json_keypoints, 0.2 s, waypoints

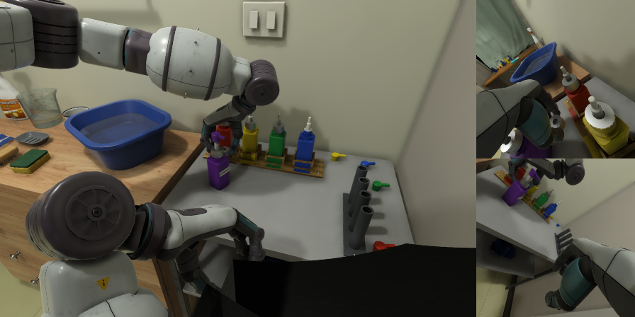R 378 -19 911, 0 -39 -92, 95 -29 12, 50, tips 22 23 154, 30 93 155, 6 93 154. L 756 203 873, 0 0 -100, 12 -99 0, 24, tips 21 -34 153, 30 -81 155, 5 -77 154. Base. Camera 163 -145 1306, 74 37 -57, 44 -90 -2
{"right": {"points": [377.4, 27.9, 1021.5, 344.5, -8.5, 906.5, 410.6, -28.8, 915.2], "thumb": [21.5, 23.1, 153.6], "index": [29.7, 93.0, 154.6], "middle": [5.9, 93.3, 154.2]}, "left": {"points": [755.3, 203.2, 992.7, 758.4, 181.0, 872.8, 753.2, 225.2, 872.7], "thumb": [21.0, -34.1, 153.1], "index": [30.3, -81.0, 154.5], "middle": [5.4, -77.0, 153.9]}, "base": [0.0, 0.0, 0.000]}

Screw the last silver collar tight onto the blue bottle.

{"right": {"points": [377.2, 27.8, 1021.3, 344.2, -8.6, 906.3, 410.5, -29.0, 915.0], "thumb": [21.6, 23.1, 153.7], "index": [29.7, 92.5, 154.7], "middle": [5.9, 93.5, 154.3]}, "left": {"points": [751.5, 182.5, 1025.4, 751.3, 167.5, 905.5, 752.8, 197.0, 905.4], "thumb": [23.0, -45.1, 150.1], "index": [29.7, -73.7, 152.7], "middle": [5.6, -75.0, 153.1]}}
